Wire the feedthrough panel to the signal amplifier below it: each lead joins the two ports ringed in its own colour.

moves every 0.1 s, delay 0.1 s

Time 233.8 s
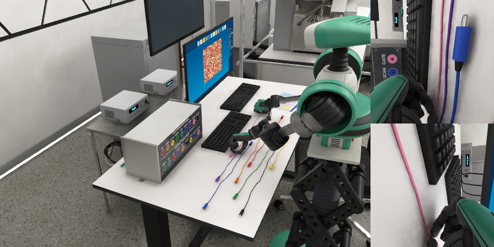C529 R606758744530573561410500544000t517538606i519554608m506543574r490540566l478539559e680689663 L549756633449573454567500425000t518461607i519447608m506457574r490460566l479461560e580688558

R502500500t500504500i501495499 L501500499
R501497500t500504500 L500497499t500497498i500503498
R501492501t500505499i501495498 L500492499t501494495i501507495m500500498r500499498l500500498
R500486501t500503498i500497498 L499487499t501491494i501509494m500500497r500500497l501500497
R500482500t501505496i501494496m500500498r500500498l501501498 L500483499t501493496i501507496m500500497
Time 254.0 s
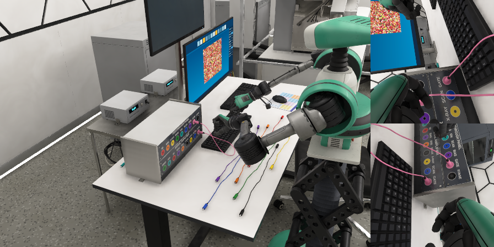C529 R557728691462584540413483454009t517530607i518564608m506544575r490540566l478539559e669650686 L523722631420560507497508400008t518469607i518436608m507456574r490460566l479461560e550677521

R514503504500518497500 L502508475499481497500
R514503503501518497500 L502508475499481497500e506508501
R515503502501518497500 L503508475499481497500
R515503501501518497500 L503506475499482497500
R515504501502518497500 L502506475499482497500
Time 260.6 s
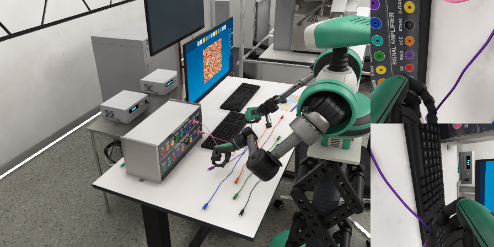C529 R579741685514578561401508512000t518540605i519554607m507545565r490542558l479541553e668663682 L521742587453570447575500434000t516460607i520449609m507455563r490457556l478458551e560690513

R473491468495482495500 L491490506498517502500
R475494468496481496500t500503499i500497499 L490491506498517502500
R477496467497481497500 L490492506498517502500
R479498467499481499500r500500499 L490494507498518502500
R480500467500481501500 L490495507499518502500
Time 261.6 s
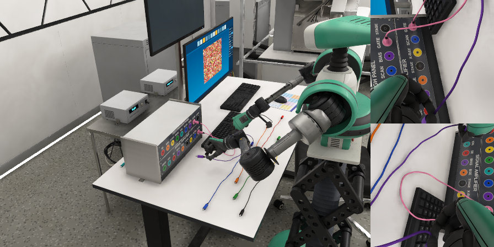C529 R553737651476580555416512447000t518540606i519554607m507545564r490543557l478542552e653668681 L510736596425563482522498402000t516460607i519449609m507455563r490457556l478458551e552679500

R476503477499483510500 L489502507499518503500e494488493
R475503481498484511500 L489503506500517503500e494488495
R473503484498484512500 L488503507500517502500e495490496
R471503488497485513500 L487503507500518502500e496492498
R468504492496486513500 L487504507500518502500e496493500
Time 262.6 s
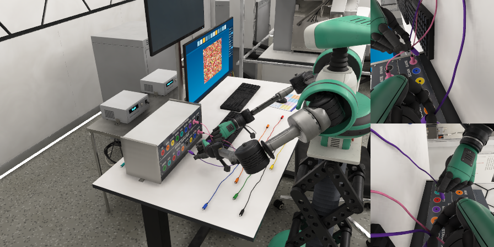C529 R520740638424561521457477413000t517540606i519554607m507545563r490543556l478542551e639679672 L497739607422554531461496408000t516460607i519449609m507455563r490457556l478458551e548671499

R479501508t501504498i501496498m500500499 L487506507500504501500
R488500506499500501500t501503499i501497499m499500500r500500501l500500501 L493504504
Rm500500501l501500501 L497501502
Rm500500502
Rt500504498r500499501l501499501
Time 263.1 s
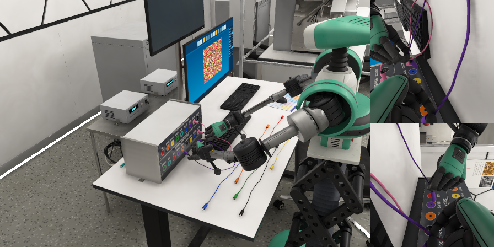C529 R511741642419556515463470412000t518540606i519554608m506545563r490543557l478542551e632681667 L491742610424554537454495412000t516460607i519449609m507455563r490457556l478458551e547672505

R500499500
hold
hold
hold
L501499499501496493500
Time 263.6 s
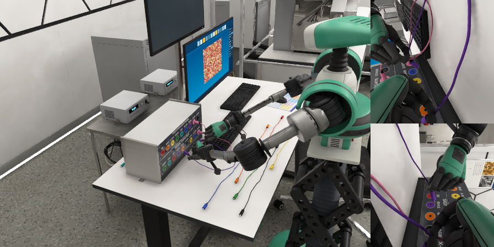C529 R511741641419556515463470412000t518540607i520554608m507545565r490542558l479541552e632680667 L491742610424554537454495411000t516460607i519449609m507455563r490457556l478458551e547672505

L501499499502493487500
R500500500 L500498499503491484500
L499499499504491484500
L498499500504491484500
L498499500504492485500
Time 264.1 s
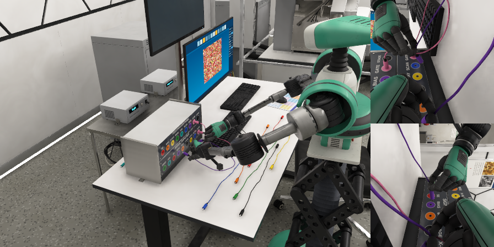C529 R511741642419556515463470412000t518540607i520554608m507545565r490542558l479541552e632681667 L491742609433567531465508407000t516460607i519449609m507455563r490457556l478458551e545667507

L499498500503495491500
hold
L500500500500500499500
L500500500
hold
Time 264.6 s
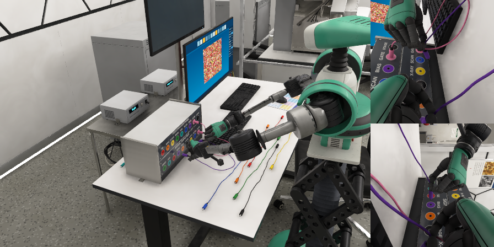C529 R511741641419556515463470412000t518540607i520554608m507545565r490542558l479541552e632681667 L491742609441575529473516405000t516460607i519449609m507455563r490457556l478458551e543664509

hold
hold
L499500503
L497500506
L496500508
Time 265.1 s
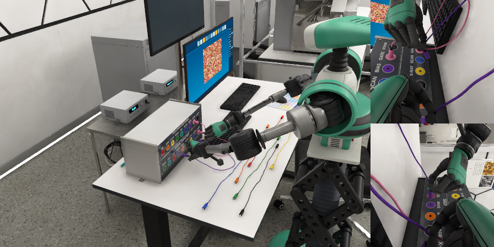C529 R511741641419556515463470412000t518540607i520554608m507545565r490542558l479541552e632681667 L491742610441576529473516405000t516460607i519449609m507455563r490457556l478458551e543664509

L497500508
L496499504
L495499500
L494499497
L495500497
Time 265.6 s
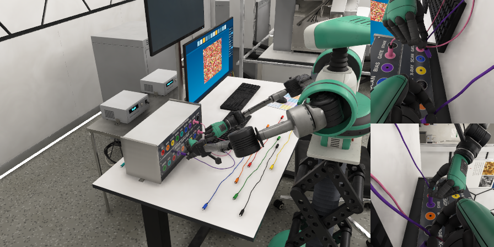C529 R511741642419556515463470412000t518540607i520554608m507545565r490542558l479541552e632681667 L489743612441576529473515405000t516460607i519449609m507455563r490457556l478458551e543664513

L495500497
L495500497
hold
hold
hold
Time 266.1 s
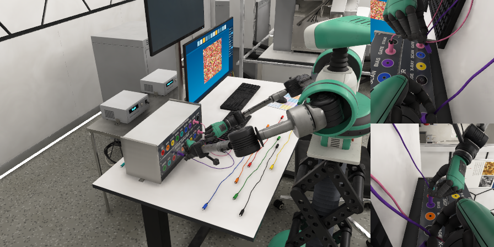C529 R511741641419556515463470412000t518540607i520554608m507545565r490542558l479541552e632681667 L487743611441576529473516405000t516460607i519449609m507455563r490457556l478458551e543664513

L499500502t504484490i504515489m500500502r500500501l500500501
L500500504t506475481i506523480
L500499505t507471475i507526474m500500501
L500499506
L498499506t507471475m500500499r500500499
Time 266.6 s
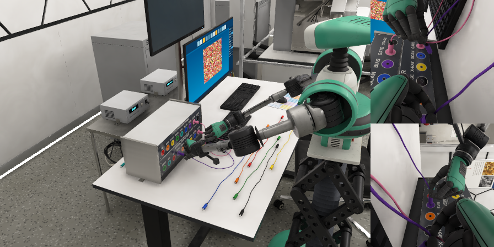C529 R511741641419556515463470412000t518540607i520554608m507545565r490542558l479541552e632681667 L487742612441576529473516405000t516459606i519449608m507455564r490457557l478458552e543664514

L495500504l501500499
L493500503
L492499502
L490499502
L489499502
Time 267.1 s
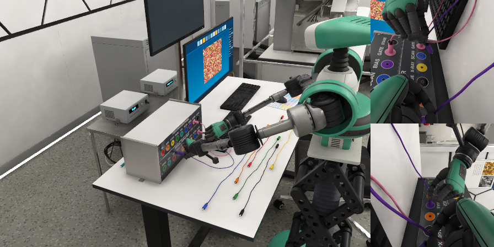C529 R511740641419556515463470412000t518540607i520554608m507545565r490542558l479541552e632681667 L486742614441576529473516405000t517459606i519449608m507455563r490457556l479458551e543664517

L489499503m500500499
L489499503
L487498504
L485498504t506472477i506526476
L483498505
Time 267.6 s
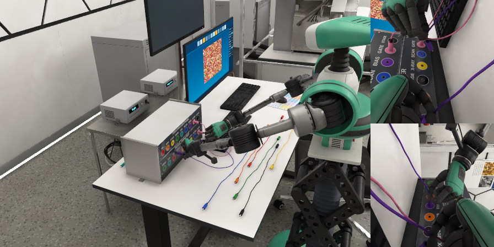C529 R512740641418556515463470412000t518540607i520554608m507545565r490542558l479541552e632681667 L485743614442576530472516405000t517459605i520449607m507455562r490457556l479458551e543664519

L498502502500500500500i506525477
Li506525478
Li506525477
hold
hold
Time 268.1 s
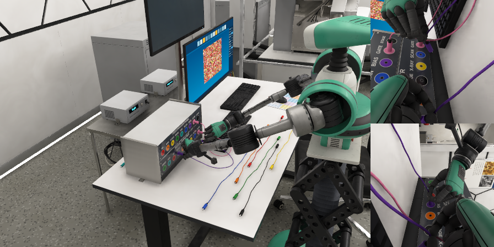C529 R511741642419556515463470412000t518540607i520554608m507545565r490542558l479541552e632681667 L485743614442576530472516405000t517459606i520450607m507455562r490457556l479458551e543665518

hold
L500501499
L504501498
L504501498
Lt506473478i506525478
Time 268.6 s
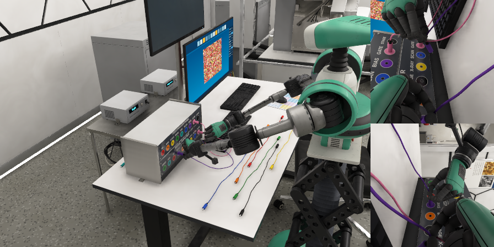C529 R511741642419556515463470412000t518540607i520554608m507545565r490542558l479541552e632681667 L486743614442576530472516405000t517459606i520449607m507455562r490457556l479458551e543664517

Lt505476482i505522481r499499499
Lt506475480i506523479
Lt506474479i506524478l499500500
R501499499 L502500500t504481486i504517485m500501503r500501502l500501501
R503499498 Lt502496495i501501495m500501504r500502506l501502505
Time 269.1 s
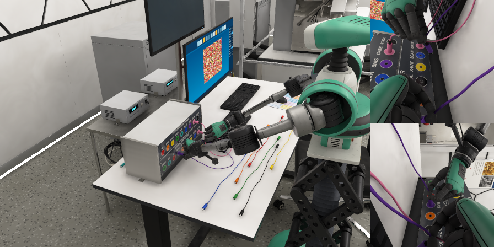C529 R511741641419556515463470412000t518540607i520554608m507545565r490542558l479541552e632681667 L486743614442576529472516405000t517459606i519449608m507455562r490457555l478458551e543664516

R508499496500500499500 Lt501509500i499489500m499501509r500503510l501501506
R515498493 L503500499t501512501i498488500m499500506r500502508l501502507
R524496488501501498500 L506499498t502512502i498488501m500500506
R531494484502502497500 L508497496t500506500i499495500m500500502r500500502
R537488480502503497500 L513496493t500501500i500499500m500500502l500500501
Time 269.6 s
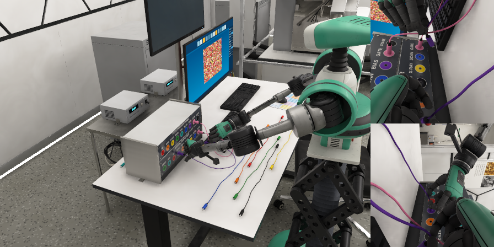C529 R519740638420558517461472412000t518540607i520554608m507545565r490542558l479541552e637681670 L488743613442576529472516405009t518470607i518436608m506456572r490460566l479461559e543664515

R539482477503503497500 L517495491t500499500i500501500m500500502
R534472479505504499500i500496498 L521493488502503502500i500501500
R524462482506505501500t500505497i500495497 L523490486504505504500
R508455488506505503500t501506497m500500499r499501499l500501499 L522485483506506505500
R492455494507506504500t501505497 L517477484508507506500
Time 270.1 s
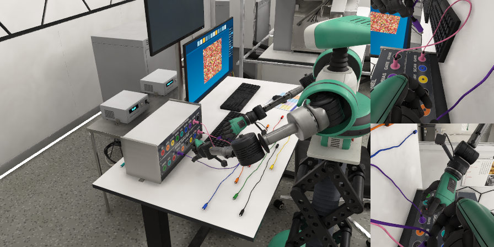C529 R535726628423558527454479413000t517540606i519553608m507545565r490542558l479541552e654680674 L498739607440572535468518407009t518470607i518436608m506457574r490460566l478461559e545665503

R474469504509506506500t501504498i501496498 L507473487508508506500
R461485511510506508500i501497498 L497471492508508505500
R457500516510505509500i501496498m500500501l500500501 L489473497507507504500
R460508516509505508500t501505497 L486478500506506504500
R467512514507504507500t501506497i501495497m500500499l501500500 L485483502505504503500
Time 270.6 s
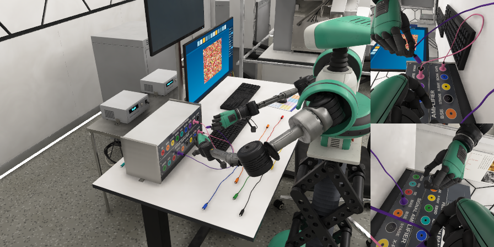C529 R519715633421543543447488416000t518540606i519553608m507545564r489543557l478542552e646683671 L498725603440561552454527415009t518470607i518436608m506457574r490460566l478461559e549666489

R474512511506502506500t501507496i501494496r500500499l500500499 L487488503504503502500
R482511508504501504500i501493496 L488491504
R487507506i501494497 L490495504501501501500
R494504503t501505497i501495497 L495498503
Rt500503498i500497498l501500500
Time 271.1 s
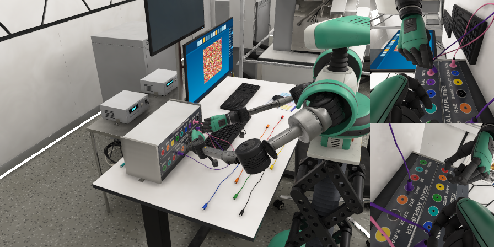C529 R508720638420534549445490417000t518541606i520553608m507545563r490543556l478542551e638690662 L492720605440556557450529419009t518470607i518436608m506457574r490460566l478461559e547666492

Rm500500501r500500501l501500501
R500499500m500500502
hold
R500500500r500500501
Rl501499501
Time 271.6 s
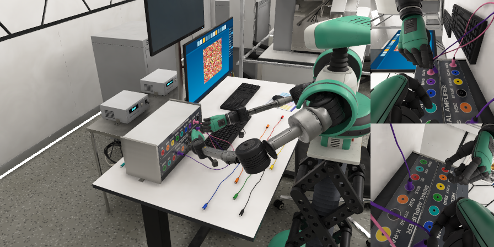C529 R507720638419534549445490417000t517540606i519554608m507545564r490543557l478542552e638690661 L492720605440556557450529419009t518470607i518436608m506457574r490460566l478461559e547666493

hold
hold
hold
R501497500502495503500
R502494500503490505500
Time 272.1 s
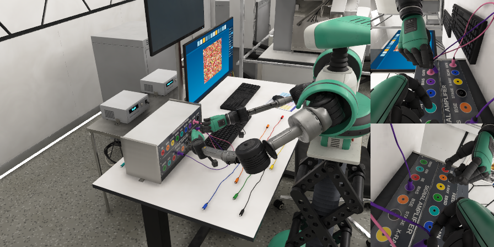C529 R507720638419533548446490417000t517540606i519554608m507545565r490543558l479541553e638690661 L492720605440556557450529419009t518470607i518436608m506457574r490460566l478461559e547666492

R502494501503487506500
R501494502503487506500
R499494502502488505500
R498494502502490505500
R499496501501493503500
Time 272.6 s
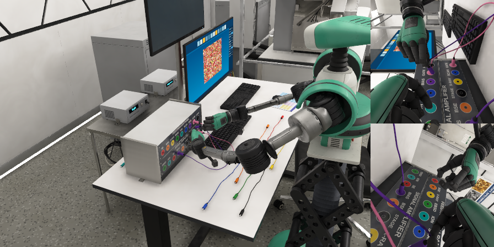C529 R507717638408522531466490406000t517540606i519554608m507545565r490543558l479541553e640688664 L492720605440556557450529419009t518470607i518436608m506457574r490460566l478461559e547666492

hold
hold
hold
hold
hold
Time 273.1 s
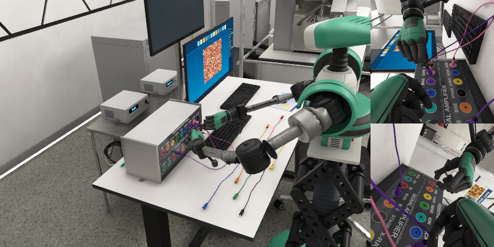C529 R507716638406520527470490405000t517540606i519554608m507545565r490543558l479541553e640688665 L492720605440556557450529419009t518470607i518436608m506457574r490460566l478461559e547666492

R496499500
R492498499
R491497499
R492497499
R495499499
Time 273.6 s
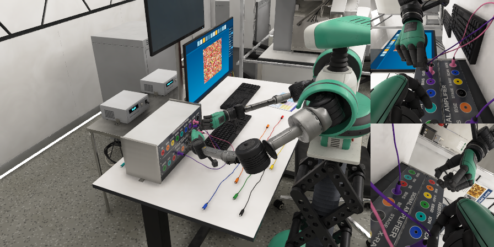C529 R504715638406520527470490405000t517540606i519554608m507545565r490543558l479541553e637687664 L492720605440556557450529419009t518470607i518436608m506457574r490460566l478461559e547666492

hold
R500499500
hold
hold
hold
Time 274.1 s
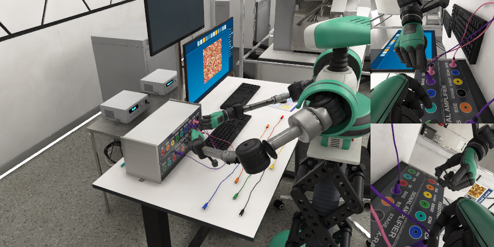C529 R503715638406520527470490405000t517540606i519554608m507545565r490543558l479541553e636687664 L492720605440556557450529419009t518470607i518436608m506457574r490460566l478461559e547666492

R500498500
R500496501
R500496503
R499498504
R499500505
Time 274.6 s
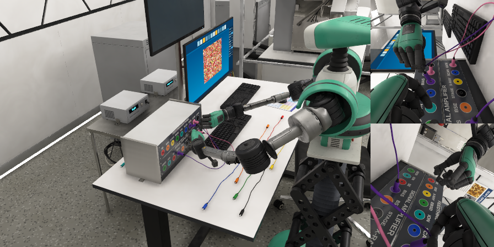C529 R503714639406520527470490405000t517540606i519554608m507545565r490543558l479541553e636686665 L492720605440556557450529419009t518470607i518436608m506457574r490460566l478461559e547666492

R499500505
R499500506
R499500505
R499500503
hold
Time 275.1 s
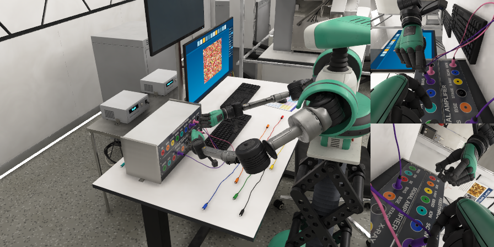C529 R503714641406520527470490405000t517540606i519554608m507545565r490543558l479541553e635685665 L492720605440556557450529419009t518470607i518436608m506457574r490460566l478461559e547666492

hold
hold
hold
R500499501
R499499502
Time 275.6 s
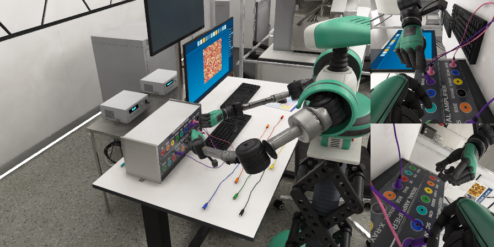C529 R503714641406520527470490405000t517540606i519554608m507545565r490543558l479541553e635685665 L492720605440556557450529419009t518470607i518436608m506457574r490460566l478461559e547666492

R499500503
hold
hold
hold
R499501501t501507496i501493496m500499501r500499501
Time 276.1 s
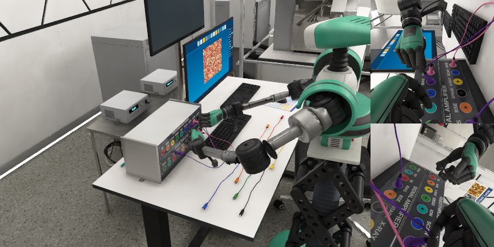C529 R502714642406520527470490405000t517540606i519554608m507545565r490543558l479541553e635685665 L492720605440556557450529419009t518470607i518436608m506457574r490460566l478461559e547666492

R498503501t502512493i502489493
R498504500t502515491i503487492m500500499r500500499
R497505500t502516490i503486491r500501498l500501499
R497506500t502518487i503483488m500501498
R497506500t504521485i505481486r500501498l500501499
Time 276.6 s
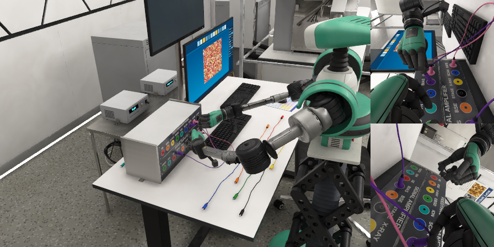C529 R502716642406520527470490405000t518541606i519553607m507545564r490542557l478541552e634686664 L492720605440556557450529419009t518470607i518436608m506457574r490460566l478461559e547666492

R497506501t504523482i505479483
R496506501t505525480i506477481
R496506501t505527477i506475478
R496506502
R495505503m500500499
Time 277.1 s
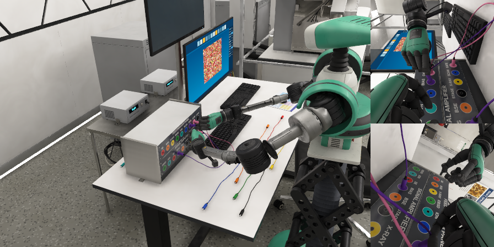C529 R501718641406520527471490405000t518542606i519553607m507545563r490543556l478542551e633687662 L492720605440556557450529419009t518470607i518436608m506457574r490460566l478461559e547666492

R494503504
R493501505
R492501507
R492501507
R491501508
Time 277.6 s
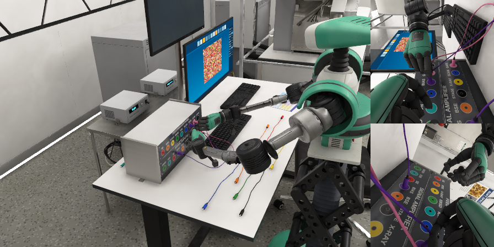C529 R499719642406520527471490405000t518542606i519554607m507545562r490543556l478542551e632688661 L492720605440556557450529419009t518470607i518436608m506457574r490460566l478461559e547666492

R490501509
R489501510
R488501510
R486501512t505525479i506473480
R484500513t505525480
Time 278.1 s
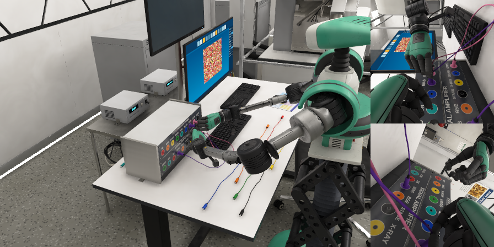C529 R499719643406520526471490405000t518544604i519556605m507545562r490543556l478542551e631687660 L493719605440556557450529419009t518470607i518436608m506457574r490460566l478461559e547666492

R497502501500500500500i506472482
hold
hold
Rt505525478i506473479
hold
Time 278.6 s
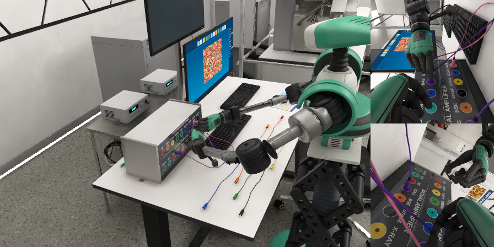C529 R499721642405520525472490404000t518544605i519555606m507545562r490543556l478542551e631688660 L492720605440556557450529419009t518470607i518436608m506457574r490460566l478461559e547666493

hold
R492498507
R490497509
R490496511t505525479i506473480
R489496512
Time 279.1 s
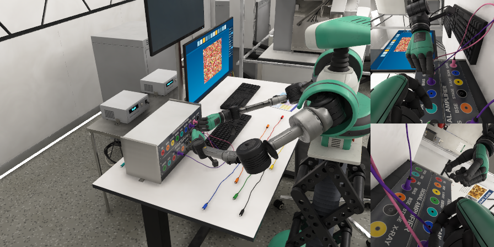C529 R499720643405520525472490404000t518544604i519555606m507545562r490543556l478542551e631688660 L492720605440556557450529419009t518470607i518436608m506457574r490460566l478461559e547666492

R488495512
R486494512
R486493511
R485494509
R484495508
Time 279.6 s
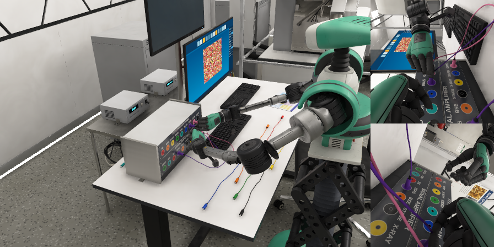C529 R499720643405521525473490404000t518544604i519556605m507545562r490543556l478542551e630687661 L493719605440556557450529419009t518470607i518436608m506457574r490460566l478461559e547666492

R484495507i506473482
R486496508
R488497510t505525481
R488496510
R488495510t505524481
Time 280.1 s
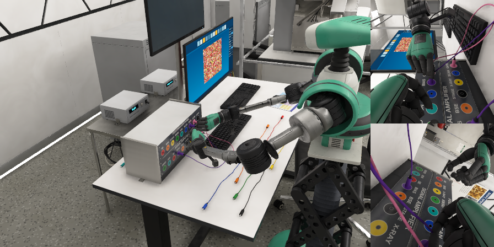C529 R498720643405520525473490404000t518544603i519556604m507545562r490543556l478542551e630687660 L492719605440556557450529419009t518470607i518436608m506457574r490460566l478461559e547666493

hold
hold
R493494506
R498494502
R500494499
R501495498i506473481
